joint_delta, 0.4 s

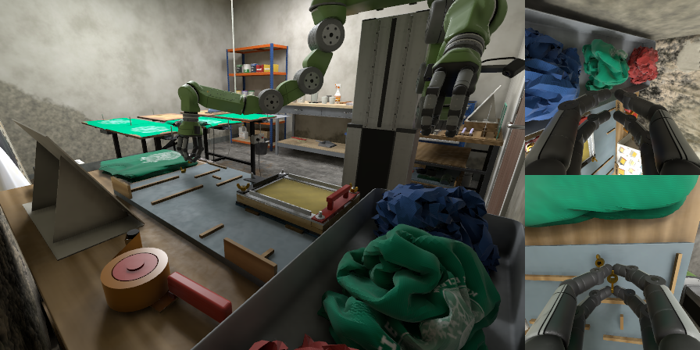R joints 41 22 30 51 144 120 -81, 508 -543 74, 12 -1 -99, -99 1 -12, 0, tips 18 -6 146, 18 8 146, -18 6 146, -18 -8 146. L joints 15 -25 67 96 147 123 -54, 532 274 285, 64 1 -76, 76 -2 64, 3, tips 18 10 147, 18 -9 147, -18 -10 147, -18 9 147. Torso joints 757. Base. Camera 1073 334 356, -71 -62 -33, -65 76 -1

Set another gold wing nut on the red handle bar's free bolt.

R388384626597360685618501t500513493i500481490m500481489r500518490 L499500500500500500500501t500501500i500500500m500500500r500501500 B500500500
